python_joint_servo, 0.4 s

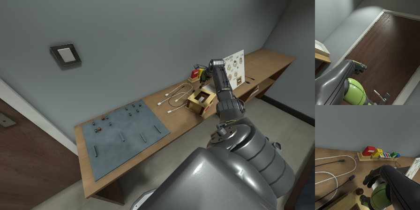R joints 26 57 22 55 28 -69 9, 407 -767 148, 0 -1 -100, 62 -78 1, 24, tips 15 27 124, 24 67 126, 7 67 125, -10 41 63, -21 39 59. L joints -47 11 74 143 108 -25 31, 254 436 388, 90 -44 0, -42 -85 -33, 96, tips 15 12 123, 21 -106 124, 4 -106 125, -13 -107 122, -28 -104 102. Torso joints 423. Base. Head -40 45. Camera 81 -54 634, 54 -45 -71, -64 -77 0
right.servo_j([0.446, 0.994, 0.390, 0.954, 0.491, -1.204, 0.154])
right.gripper.move(0.024)
right.move_thumb(0.015, 0.027, 0.124)
right.move_index(0.024, 0.067, 0.126)
right.move_middle(0.007, 0.067, 0.125)
right.move_ring(-0.010, 0.041, 0.063)
right.move_little(-0.021, 0.039, 0.059)
left.servo_j([-0.826, 0.191, 1.292, 2.490, 1.884, -0.440, 0.545])
left.gripper.move(0.096)
left.move_thumb(0.015, 0.012, 0.123)
left.move_index(0.021, -0.106, 0.124)
left.move_middle(0.004, -0.106, 0.125)
left.move_ring(-0.013, -0.107, 0.122)
left.move_little(-0.028, -0.104, 0.102)
torso.move(0.423)
base.move(0.000, 0.000, 0.000)
head.move(-0.699, 0.792)

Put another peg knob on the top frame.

right.servo_j([0.431, 0.987, 0.395, 0.980, 0.484, -1.206, 0.169])
right.gripper.move(0.025)
right.move_thumb(0.015, 0.026, 0.124)
right.move_middle(0.007, 0.066, 0.125)
right.move_ring(-0.010, 0.041, 0.065)
head.move(-0.697, 0.792)
